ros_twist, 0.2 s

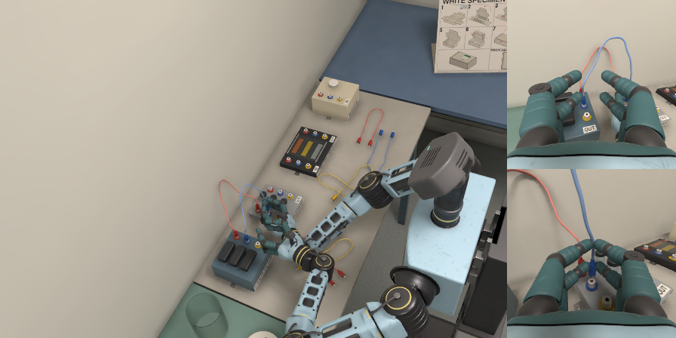R 624 -74 91, 84 -53 6, -54 -84 0, 0, tips 19 -5 132, 19 11 131, -19 12 131, -19 -9 130. L 547 70 189, 97 -26 -2, -26 -97 0, 26, tips 18 21 131, 19 -21 131, -19 -21 131, -19 21 131. Base. Camera -11 815 1615, 38 -51 -77, -88 -45 -13

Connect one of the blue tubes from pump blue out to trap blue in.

right_twist: {linear: {x: 0.000, y: 0.003, z: -0.019}, angular: {x: -0.01, y: 0.02, z: 0.00}}
right_gripper: {position: 0.000}
right_thumb: {thumb_x: 0.000, thumb_y: 0.000, thumb_z: 0.000}
right_index: {index_x: 0.000, index_y: 0.000, index_z: 0.000}
right_middle: {middle_x: 0.000, middle_y: 0.000, middle_z: 0.000}
right_ring: {ring_x: 0.000, ring_y: 0.000, ring_z: 0.000}
left_twist: {linear: {x: 0.000, y: 0.000, z: 0.000}, angular: {x: 0.00, y: 0.00, z: 0.00}}
left_gripper: {position: 0.025}
left_thumb: {thumb_x: 0.000, thumb_y: 0.000, thumb_z: 0.000}
left_index: {index_x: 0.000, index_y: 0.000, index_z: 0.000}
left_middle: {middle_x: 0.000, middle_y: 0.000, middle_z: 0.000}
left_ring: {ring_x: 0.000, ring_y: 0.000, ring_z: 0.000}
cmd_vel: {linear: {x: 0.000, y: 0.000}, angular: {z: 0.00}}
